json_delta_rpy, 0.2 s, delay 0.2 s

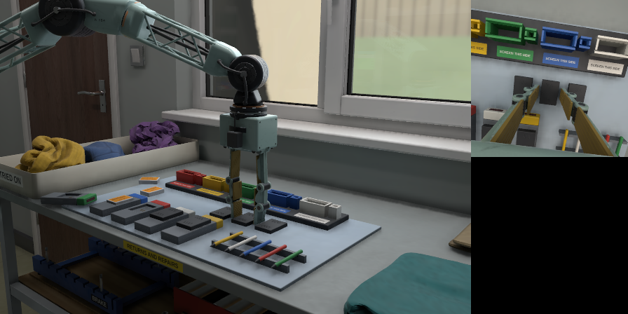R 511 -924 36, 0 0 -100, 1 -100 0, 60. Base. Camera -406 -1681 439, 74 64 -22, 66 -75 0

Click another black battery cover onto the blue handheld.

{"arm": {"position": {"x": 0.3, "y": -0.2, "z": 0.0}, "grip": 0.19}}
